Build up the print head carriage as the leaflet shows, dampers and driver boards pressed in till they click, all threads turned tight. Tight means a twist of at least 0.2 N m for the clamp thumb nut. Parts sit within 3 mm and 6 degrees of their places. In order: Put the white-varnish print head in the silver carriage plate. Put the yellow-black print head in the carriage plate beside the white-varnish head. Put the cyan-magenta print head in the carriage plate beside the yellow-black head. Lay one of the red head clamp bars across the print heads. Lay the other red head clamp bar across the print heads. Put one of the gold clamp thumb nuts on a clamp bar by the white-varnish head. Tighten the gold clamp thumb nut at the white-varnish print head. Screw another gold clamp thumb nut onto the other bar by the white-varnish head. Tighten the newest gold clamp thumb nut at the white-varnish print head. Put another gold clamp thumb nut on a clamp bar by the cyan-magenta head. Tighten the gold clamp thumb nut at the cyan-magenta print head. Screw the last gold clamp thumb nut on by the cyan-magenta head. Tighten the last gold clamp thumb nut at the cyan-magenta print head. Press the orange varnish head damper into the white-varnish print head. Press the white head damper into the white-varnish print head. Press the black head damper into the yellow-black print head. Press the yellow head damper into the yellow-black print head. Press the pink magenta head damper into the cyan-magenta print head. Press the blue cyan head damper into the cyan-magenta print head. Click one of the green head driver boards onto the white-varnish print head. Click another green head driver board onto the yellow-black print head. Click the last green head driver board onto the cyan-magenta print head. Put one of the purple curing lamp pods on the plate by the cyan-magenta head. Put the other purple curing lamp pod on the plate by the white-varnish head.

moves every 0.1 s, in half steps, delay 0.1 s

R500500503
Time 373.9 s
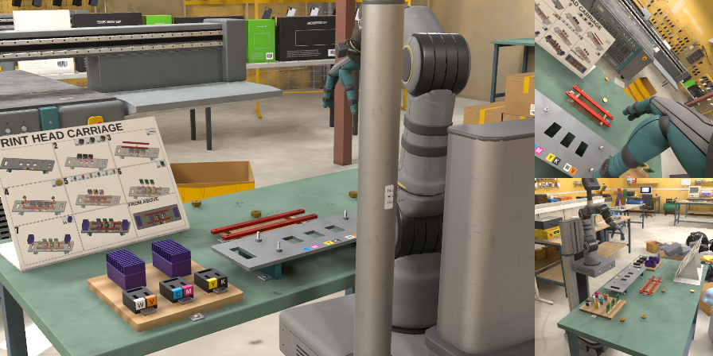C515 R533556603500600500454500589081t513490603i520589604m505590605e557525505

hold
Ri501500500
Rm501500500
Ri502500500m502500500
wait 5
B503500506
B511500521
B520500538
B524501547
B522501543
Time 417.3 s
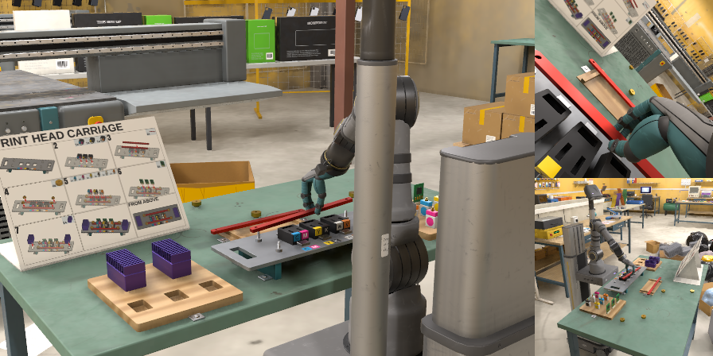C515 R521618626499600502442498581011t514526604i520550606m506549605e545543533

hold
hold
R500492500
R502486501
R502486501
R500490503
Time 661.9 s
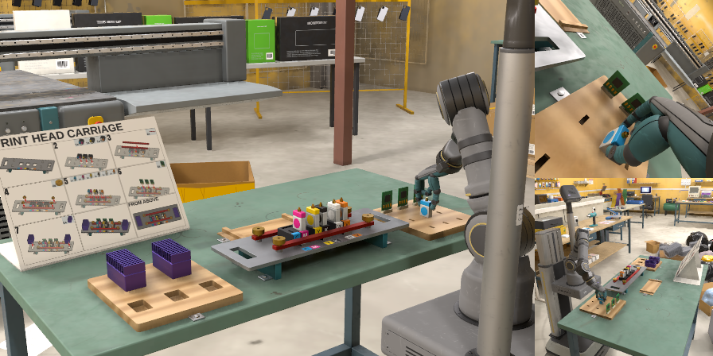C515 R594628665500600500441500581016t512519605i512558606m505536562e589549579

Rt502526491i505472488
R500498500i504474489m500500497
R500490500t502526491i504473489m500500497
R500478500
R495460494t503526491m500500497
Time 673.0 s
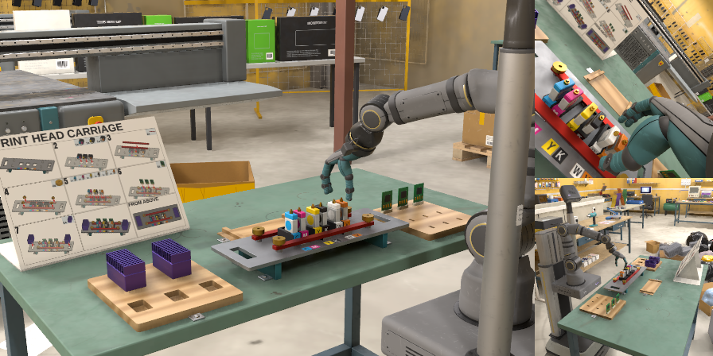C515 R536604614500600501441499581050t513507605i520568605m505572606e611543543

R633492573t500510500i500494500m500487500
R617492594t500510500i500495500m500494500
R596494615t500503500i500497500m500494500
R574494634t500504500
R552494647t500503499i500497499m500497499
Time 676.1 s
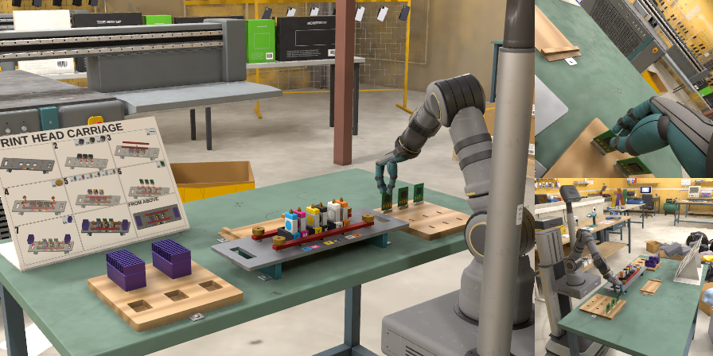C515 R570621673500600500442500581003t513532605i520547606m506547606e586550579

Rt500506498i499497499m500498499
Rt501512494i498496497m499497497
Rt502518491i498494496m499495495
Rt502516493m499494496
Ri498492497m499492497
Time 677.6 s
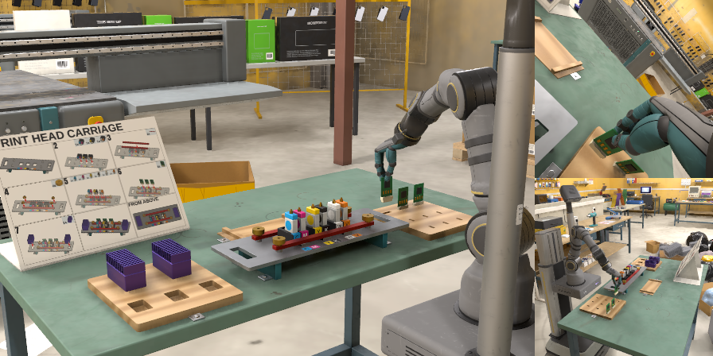C515 R567609664499600502443498582000t513535604i519545605m504544605e593544568

R450456374503502502500
R438452380506502502500
R425448391506502502500
R410446407506502502500
R396446422506502502500
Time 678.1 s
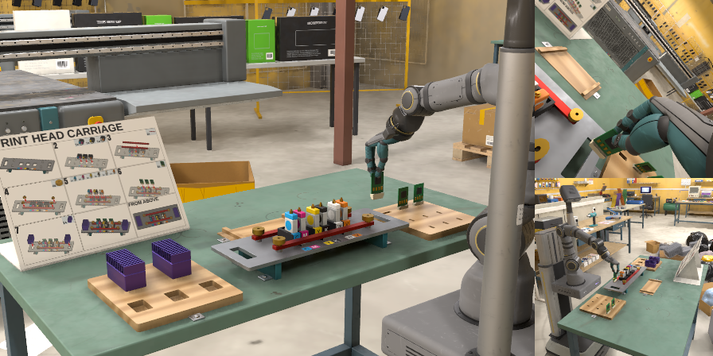C515 R557600640498600505444494583000t513535604i519545605m504544605e613542551

R387452440
R385464453503502502500
R398504466503502502500
R421542475
R451566485502502504500
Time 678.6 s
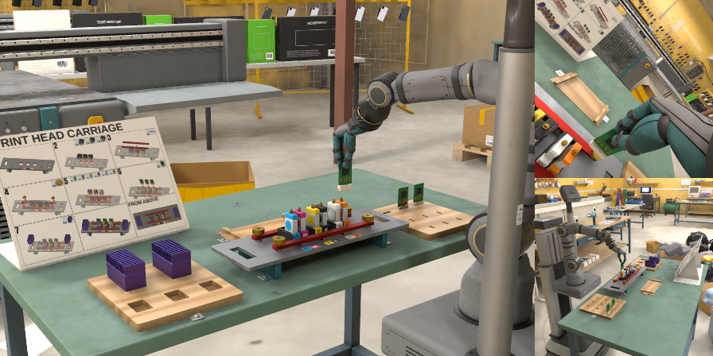C515 R536593628497600509445491583000t513535604i519545605m504544605e610542549

R473570492
R490554497t501515494
R496536499502500501500
R499520502
hold
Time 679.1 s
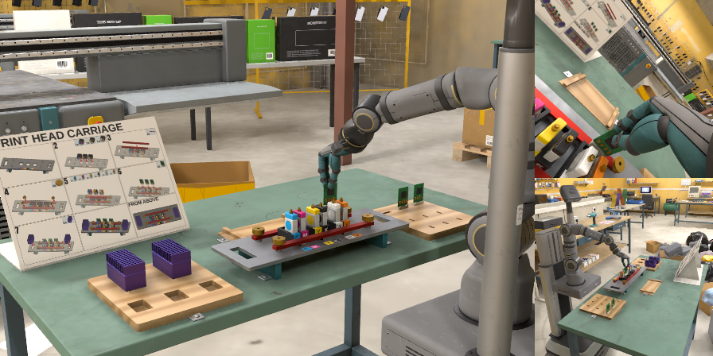C515 R529604626496599510446489584000t512535604i519545605m504544605e606542551

hold
R502500501
hold
hold
R500502503498494499500
R499504502500490497500
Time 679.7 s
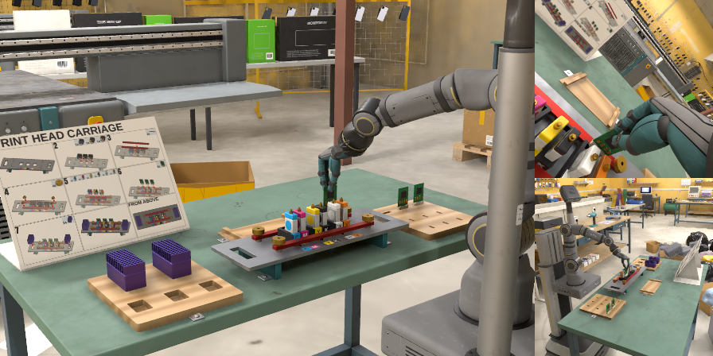C515 R529605626495599510446489583000t512535604i519545605m504544605e605542551

R498504503500486497500
R498504503500486497500
R499504502
R500502503498494499500
hold
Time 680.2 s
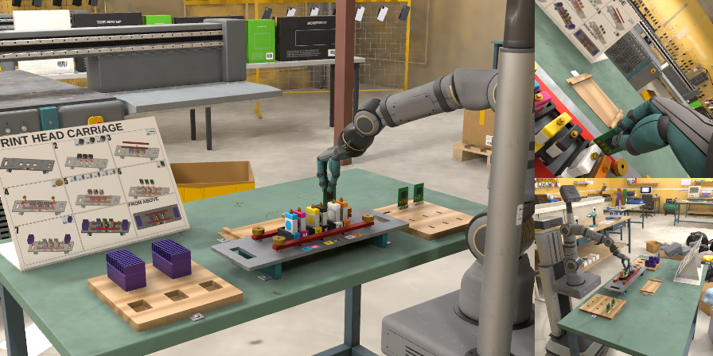C515 R529606626496599510440490579000t512535604i519545605m504544605e605542552

hold
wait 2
R500500500
R500502500500498500500
R500504500
R499506502
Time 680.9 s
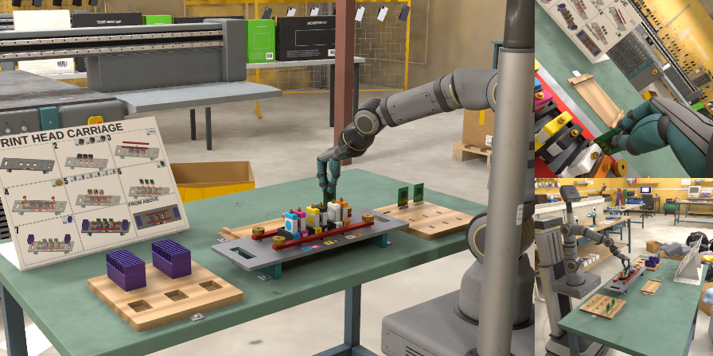C515 R529606626497600509439491578000t512535604i519545605m504544605e605542552

R499508502
R499510502
R500512500
hold
hold
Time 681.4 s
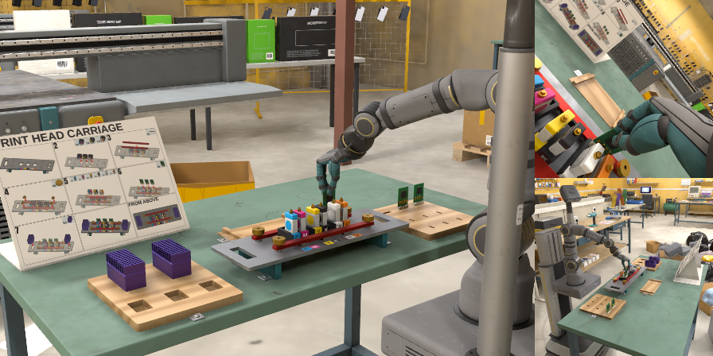C515 R529608626496600509438491578000t512535604i519545605m504544605e605542552

hold
hold
R500500503t501518492i498489495m500492495
R500504503t503529485i497484492m500487492
R500510503t504533480i496481490m499484490
R502514501
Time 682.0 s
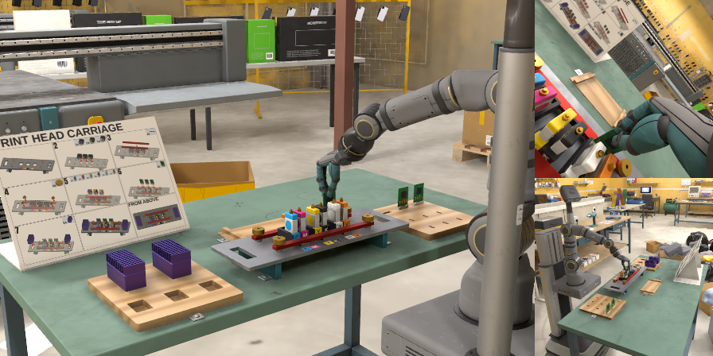C515 R529608626496600509438491578000t512535604i519544605m504544605e605542552

R502518501m499484489
R500522500
R500526500t504533480m498484490
R500526500
Rt506534478i495483491
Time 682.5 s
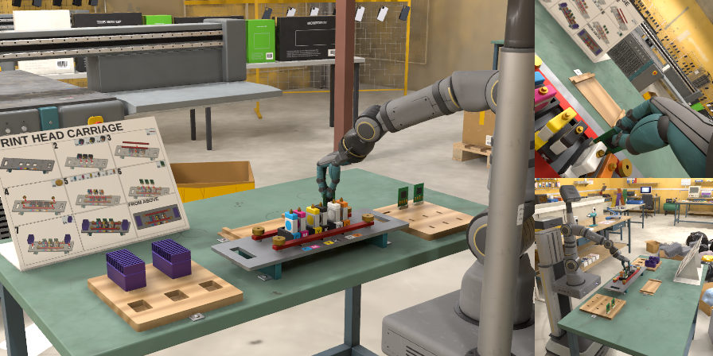C515 R529609626495599510438489578000t513536604i520544605m505544604e604542552

R498502503500500500500
R499502502498500499500
hold
hold
hold
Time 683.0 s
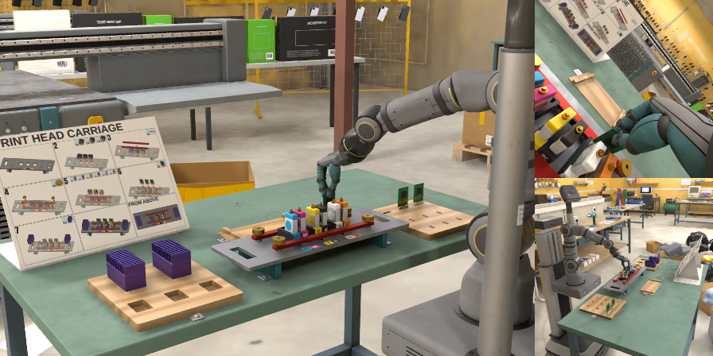C515 R529609626496599510438489578000t513536604i520544605m506544605e605542552

hold
R500502500497498498500t504531482i496484492m498485491
R500500500t502515493i498493497m499493496
R499502502t500499500i501500500m500500499
R499500502t500499500i501501500m500501500
R499490502t500499500i500502500m500502500
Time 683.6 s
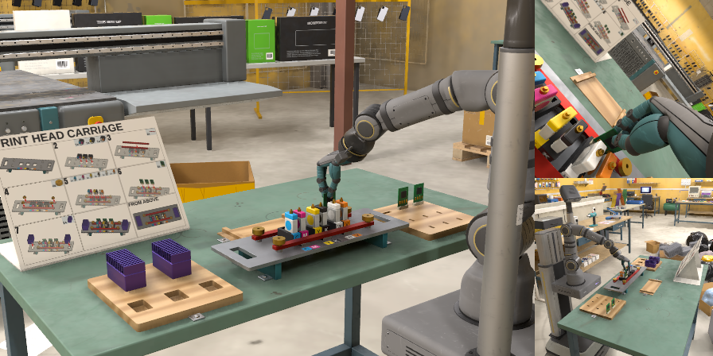C515 R529609626497600509438491578000t513534604i520545605m505545605e605542552

R502478501t500499499m500503500
R517466508t501497500i500504500m500504500
R539462515t500491500i500508500m500508500
R568472526498502499500
R592486534497502498500t500494500
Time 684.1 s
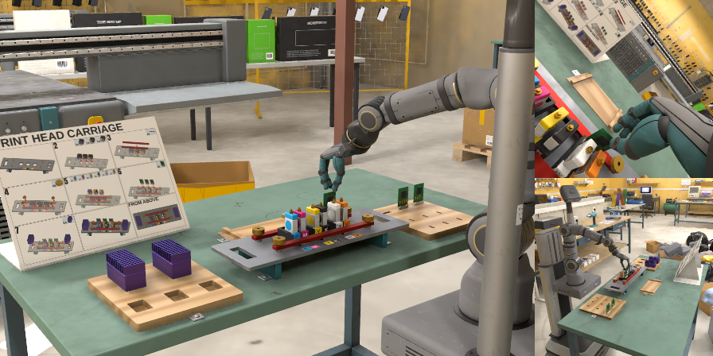C515 R531605626497600509438491578007t513530604i520549605m505550605e606542551

R609502542
R617512551494502498500
R616518562494502498500
R613522576494502498500
R604522591495502496500
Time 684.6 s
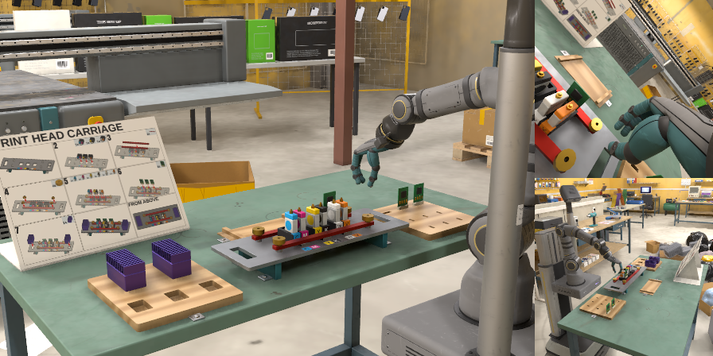C515 R551604635498600506438494579018t513524604i520554605m505554605e613542549

R594522604495502496500
R584520614495504496500
R576518622495504496500
R566516628
R559518630498502496500
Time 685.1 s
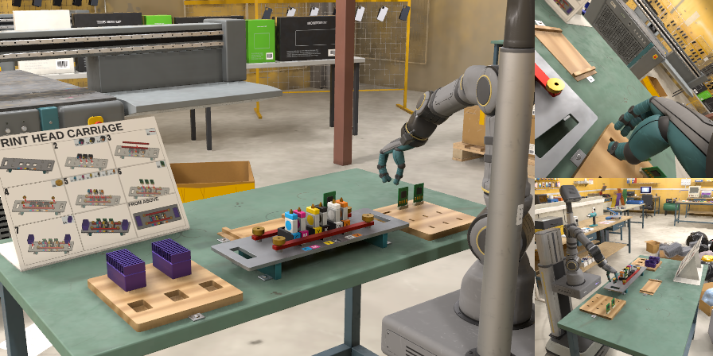C515 R571609656500600501440499580018t513524604i520554605m505554605e602542560

R553526625
R549534615498500499500
R538542589
R527544563499500502500
R515538536
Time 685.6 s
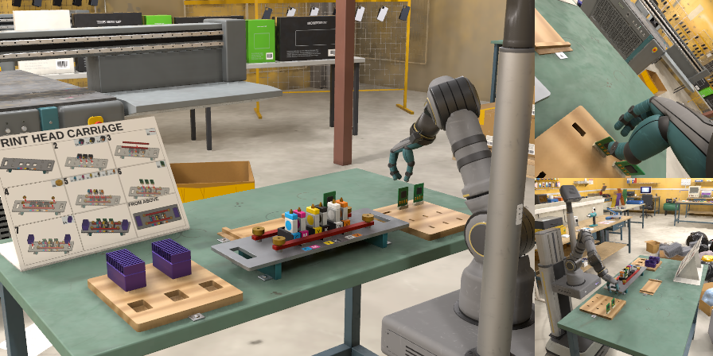C515 R580613677502600499441502580018t513524604i520554605m505554605e585552582

R508526519
R502516507
hold
hold
hold
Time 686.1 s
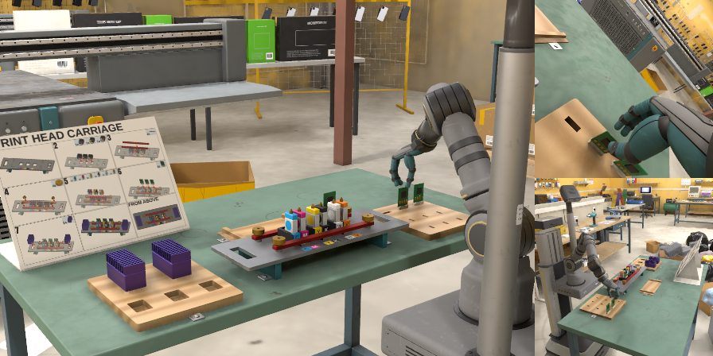C515 R582619682501600499441501580018t513524604i520554605m505554605e585555588

hold
R501506498500502500500t500502501i500497500m500498501
R503514500502504501500t500504501i500495500m500496501
R501520498t500504500i500495500m500496500
R500520500t500506500i500494500m500494500
Rt500506500i500494500m500494500
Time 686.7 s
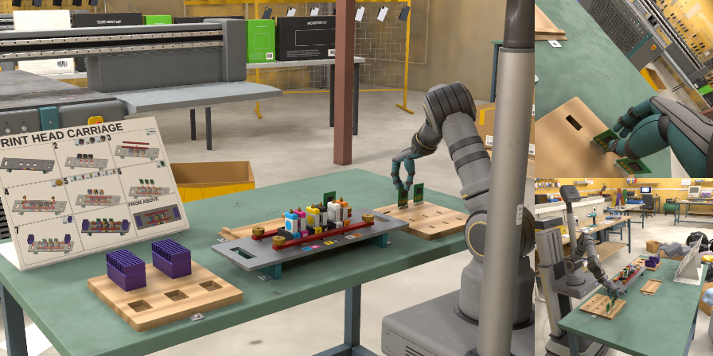C515 R582621681500600500442501581010t513527605i520550606m505551605e585555588

Ri500494500m500495500
Rt500505500i500494500m500494500
Ri500498499m500499499
Rt500508497i499496498m500497498
hold
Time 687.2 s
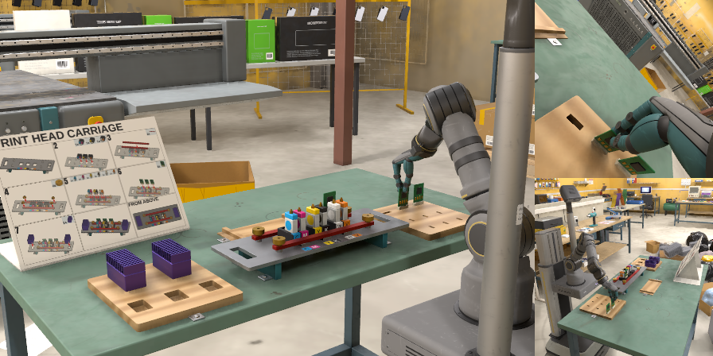C515 R582622681500600500442500581000t513532605i520543606m506545605e585555588

Rt501512496i499496498m499495498
Rt501513496m499495499
R502492501t501514496i499496499
R501482498t502515495m500495499
R494466485t502516494i498495498m500495498
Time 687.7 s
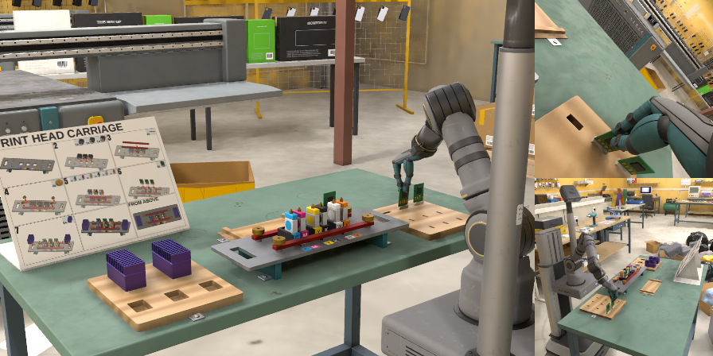C515 R582622682500600500442500582000t512532605i520542606m505543605e585555588

R483450467502500501500t502517494i498493497m500494497
R467442437502502501500
R455440413t502518493i498491496m499493496
R447444395502502501500
R442450384502502501500t502519492m498491495
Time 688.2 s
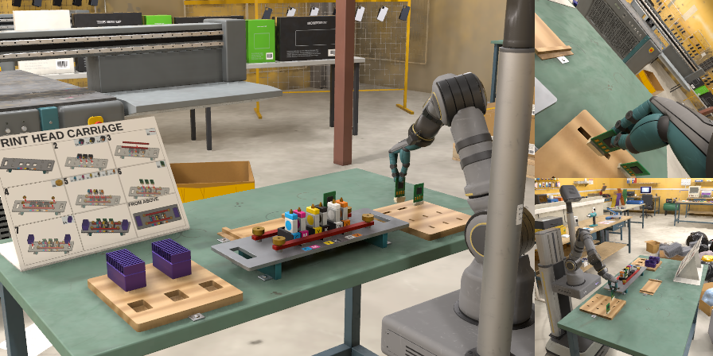C515 R577612672500600501443499582000t513534605i521542605m506544606e587549578

R439456379502502504500
R434460378
R428458383503500502500
R422454388506500502500
R414450395506502502500
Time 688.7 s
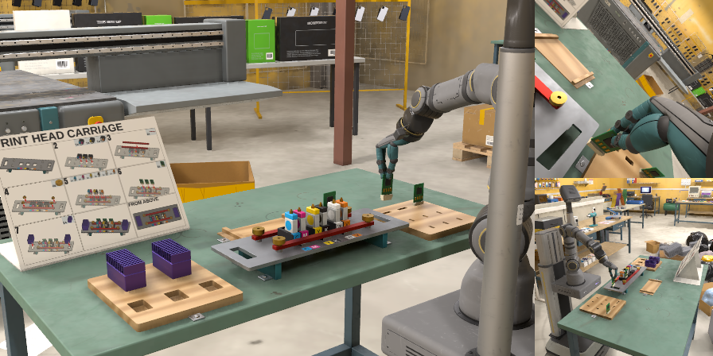C515 R564604648498600502444497583000t512534605i522542605m504544606e608542557

R408448400506502502500
R400450410503504502500
R392450418503502502500
R383452429503502502500t503519492i496491496
R377456437503502502500
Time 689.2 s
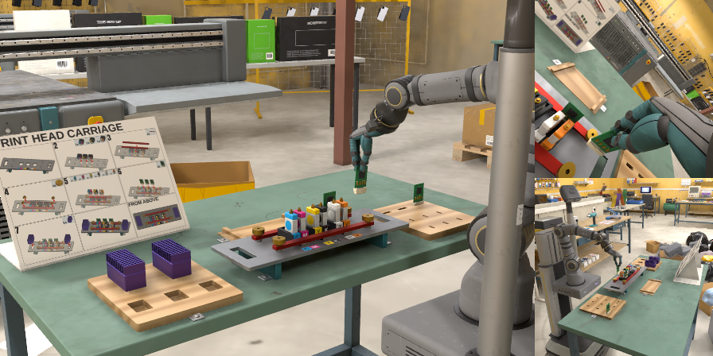C515 R545594630497600507445493583000t512534605i522542605m504544606e615543548

R373472442503502502500
R375496446503502502500
R394534455503502502500
R420568467
R450580480502500504500
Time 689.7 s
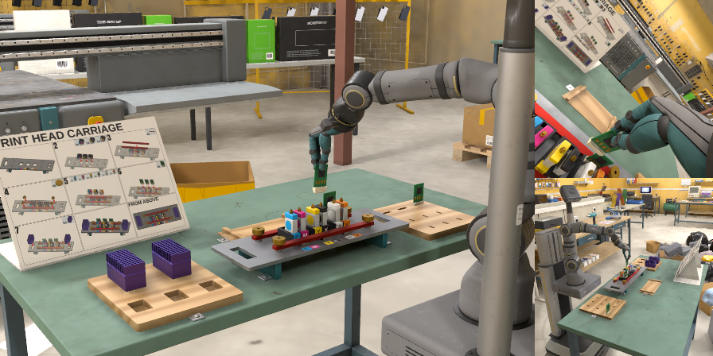C515 R524591620497600509447491584000t512534605i522542605m504544606e606542551

R473576489
R489556494i496490496
R497536498
R500520500500500500500
hold
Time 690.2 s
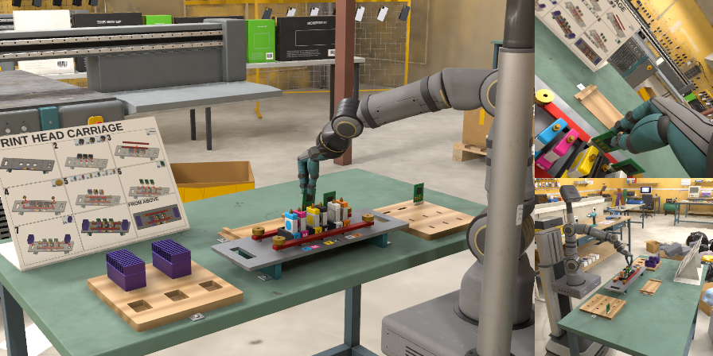C515 R517604617495599510447489584000t512533605i522542605m504544606e601542553

hold
hold
Rt504519492i495490495
hold
hold
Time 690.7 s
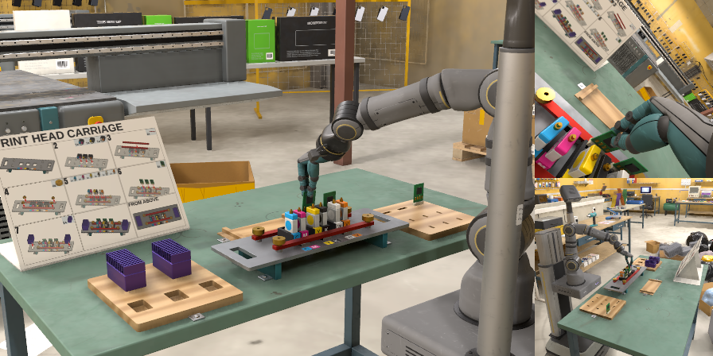C515 R517605617496599510447489584000t513533605i522541605m504543605e601542553

hold
R500498503
hold
hold
R502500504
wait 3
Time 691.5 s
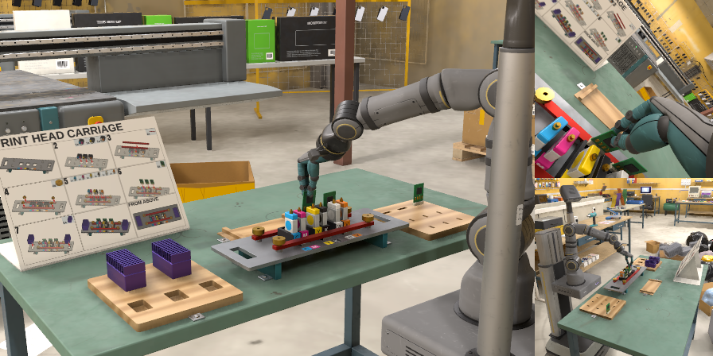C515 R517605617495599510447489584000t513533605i521542605m504543605e601542553

R499502502501502496500
R496502502503504490500
R494504501504506485500
R494504501505506484500
hold
R499502502
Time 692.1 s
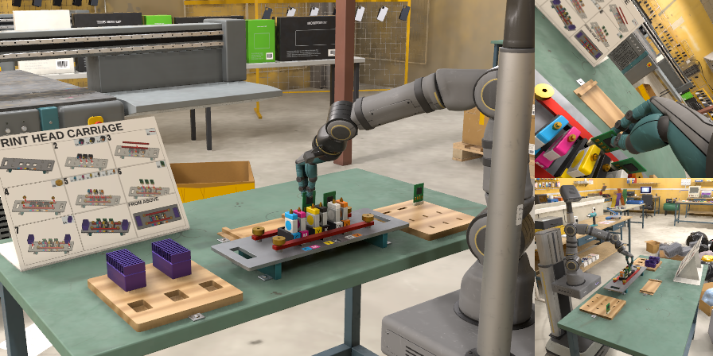C515 R517606617502599512448491585000t513533605i521542605m504543605e599542554

hold
hold
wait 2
R499502502501500498500
R499506502
R499508502500500497500
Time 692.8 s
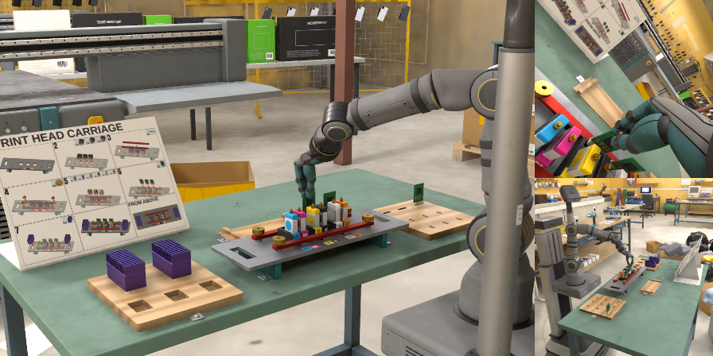C515 R517606617505599513449492586000t513533605i521542605m504543605e598542555

R500510500
R502510501
R502510501
hold
hold
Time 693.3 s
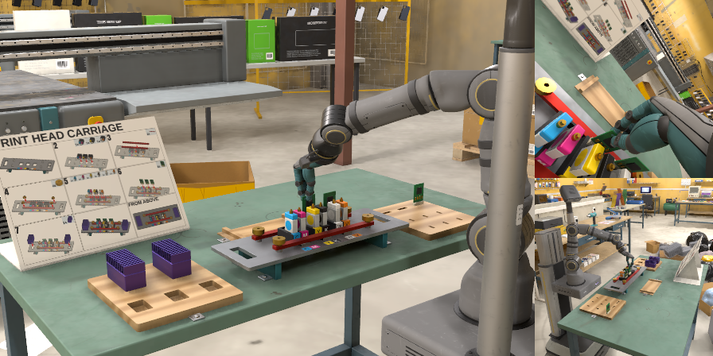C515 R517608617506599513449492586000t513533605i521542605m504543605e597542555

hold
hold
R500502503t506529485i494485493m500487492
R500508503t507538476i492480489m499482488
R500512503t507538475
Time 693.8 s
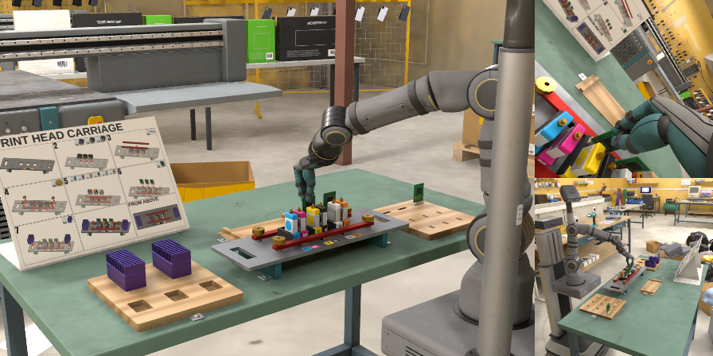C515 R517608617506599513449492586000t513534605i521542605m505543605e597542555

R500516500m498482489
R500522500m498483489
R500526500
R502528501
Rt506537477i494482490m498482489
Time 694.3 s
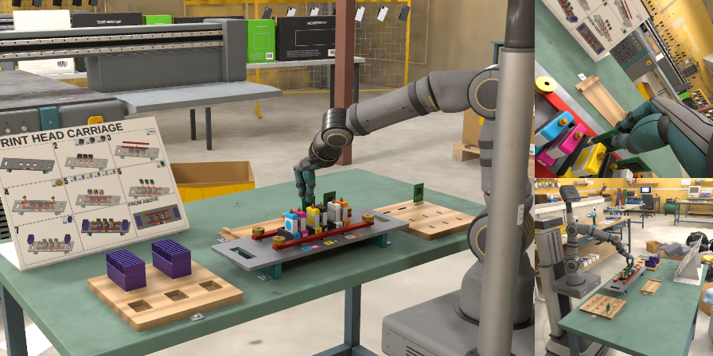C515 R517609617505599514449491585000t512534604i520542605m505544605e596542556

R499500502498500499500
hold
hold
R499502502
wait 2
Rt503522490i497489495m499489494
R499500502t500502500i500499500m500499500
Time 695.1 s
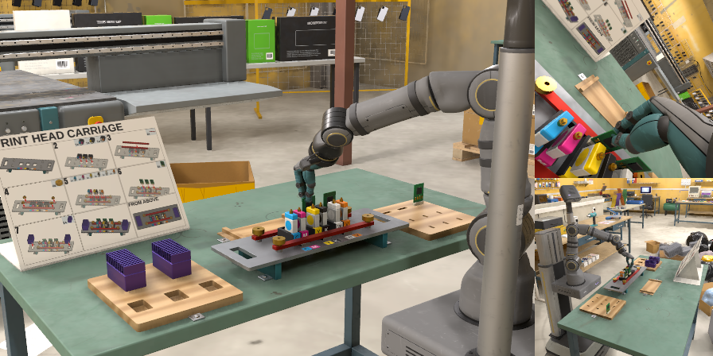C515 R517609617506599513449491585000t512534604i520542605m505543605e597542555

Rt500499500i500501500m500501500
R500500500t500499500i498502500m501502500
R502490501t500499499i499503500m500502499
R505478504t501499499i500506501m500503500
R520466510t501494499i499509499m500507500
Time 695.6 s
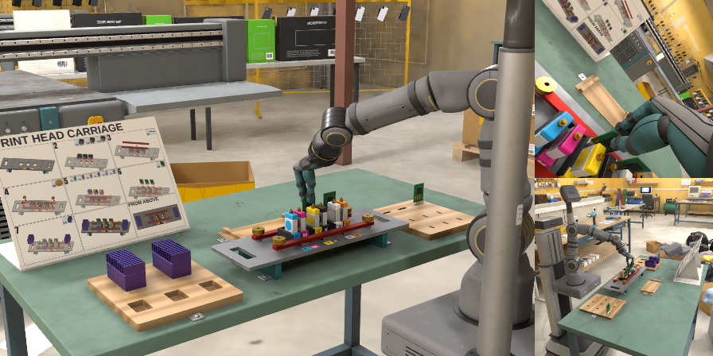C515 R517608617506599513449492585000t512531605i521543606m505545605e597542555

R543460520t501490499i499514497m500509500
R575470534497500500500t500493500i500512499
R601482546494498501500t500497500i500506500
R617496554m500501500
R625506560494496501500
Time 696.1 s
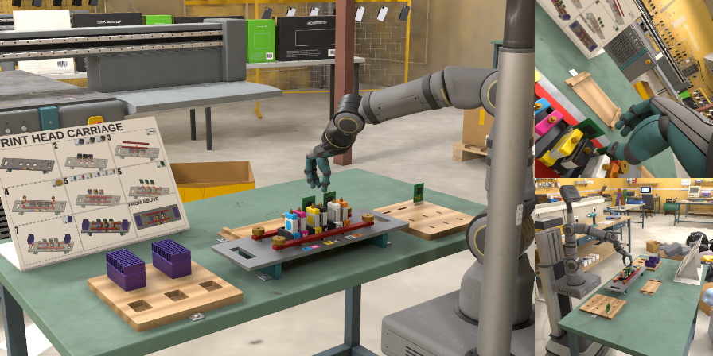C515 R524603620506599513449492585019t513523604i520556605m505554605e603542552

R627512564496496502500i500499500
R627516571496496502500
R624516578493498502500
R620518586493498502500
R613516596493496502500
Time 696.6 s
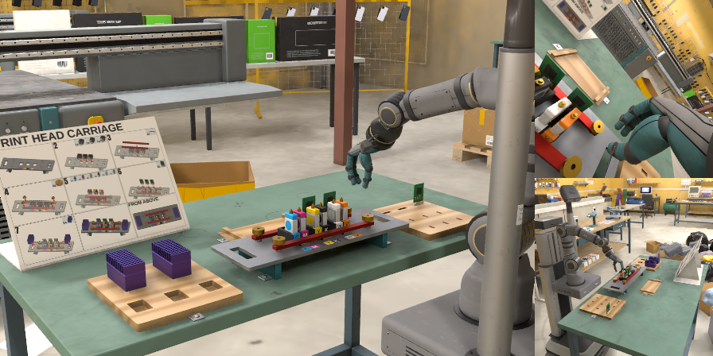C515 R548604632504599509447494584019t513524604i520555605m505555605e612542549

R607518601494496501500
R600516610494496501500
R596516615
R588512622497496500500
R583508626499496502500
